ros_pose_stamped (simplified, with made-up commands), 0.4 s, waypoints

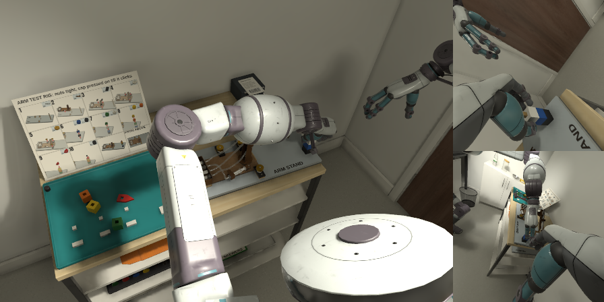R 805 -449 222, 0 1 -100, 9 100 1, 119, tips 21 -14 152, 30 130 154, 6 130 155. L 821 -202 100, 44 11 -89, -27 96 -2, 39, tips 21 -28 153, 33 -87 154, 9 -87 154. Base. Camera -36 240 1015, 66 -9 -75, -10 -99 4
right_pose: {position: {x: 0.8047, y: -0.4494, z: 0.2221}, orientation: {x: 0.044, y: 0.999, z: 0.003, w: 0.001}}
right_gripper: {position: 0.1190}
right_thumb: {thumb_x: 0.0213, thumb_y: -0.0136, thumb_z: 0.1519}
right_index: {index_x: 0.0299, index_y: 0.1296, index_z: 0.1536}
right_middle: {middle_x: 0.0058, middle_y: 0.1303, middle_z: 0.1545}
left_pose: {position: {x: 0.8211, y: -0.2020, z: 0.1000}, orientation: {x: -0.137, y: 0.964, z: 0.023, w: 0.229}}
left_gripper: {position: 0.0388}
left_thumb: {thumb_x: 0.0209, thumb_y: -0.0279, thumb_z: 0.1531}
left_index: {index_x: 0.0334, index_y: -0.0871, index_z: 0.1545}
left_middle: {middle_x: 0.0087, middle_y: -0.0870, middle_z: 0.1540}
base: {forward: 0.0000, left: 0.0000, turn_left: 0.000}

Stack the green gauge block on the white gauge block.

right_pose: {position: {x: 0.8046, y: -0.4493, z: 0.2222}, orientation: {x: 0.044, y: 0.999, z: 0.003, w: 0.001}}
right_thumb: {thumb_x: 0.0212, thumb_y: -0.0135, thumb_z: 0.1519}
right_index: {index_x: 0.0300, index_y: 0.1295, index_z: 0.1536}
right_middle: {middle_x: 0.0057, middle_y: 0.1302, middle_z: 0.1545}
left_pose: {position: {x: 0.8194, y: -0.2026, z: 0.1214}, orientation: {x: -0.137, y: 0.963, z: 0.023, w: 0.229}}
left_gripper: {position: 0.0405}
left_thumb: {thumb_x: 0.0209, thumb_y: -0.0264, thumb_z: 0.1530}
left_index: {index_x: 0.0334, index_y: -0.0892, index_z: 0.1545}
left_middle: {middle_x: 0.0087, middle_y: -0.0890, middle_z: 0.1540}
